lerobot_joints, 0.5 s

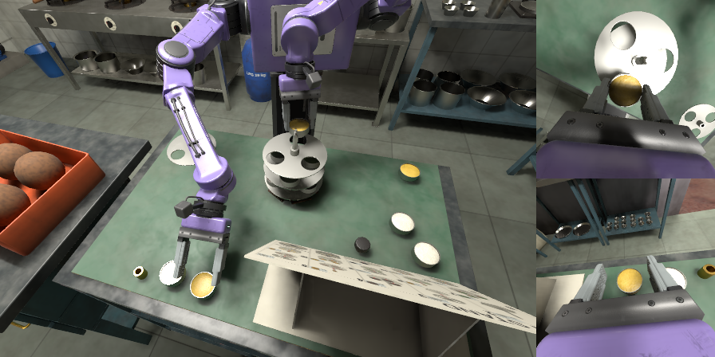R joints 89 25 65 56 25 42 74, 811 -258 90, 85 -16 -50, -18 -98 0, 72. L joints 138 5 56 103 -41 -69 -77, 451 -29 188, 26 2 -97, 9 -100 0, 55. Torso joints 690. Camera 979 -84 613, -63 -4 -78, -1 100 -5
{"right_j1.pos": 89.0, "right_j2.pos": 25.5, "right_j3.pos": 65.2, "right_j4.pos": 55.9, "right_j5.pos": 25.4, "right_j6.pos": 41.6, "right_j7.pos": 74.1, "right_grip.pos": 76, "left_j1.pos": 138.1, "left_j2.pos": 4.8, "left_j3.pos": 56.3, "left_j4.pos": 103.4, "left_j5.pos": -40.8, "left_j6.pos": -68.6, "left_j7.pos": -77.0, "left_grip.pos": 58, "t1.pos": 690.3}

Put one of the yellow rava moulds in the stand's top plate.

{"right_j1.pos": 84.4, "right_j2.pos": 23.4, "right_j3.pos": 65.6, "right_j4.pos": 51.6, "right_j5.pos": 21.5, "right_j6.pos": 38.5, "right_j7.pos": 78.9, "right_grip.pos": 76, "left_j1.pos": 136.1, "left_j2.pos": 3.2, "left_j3.pos": 54.3, "left_j4.pos": 104.4, "left_j5.pos": -44.7, "left_j6.pos": -64.4, "left_j7.pos": -76.1, "left_grip.pos": 48, "t1.pos": 690.4}
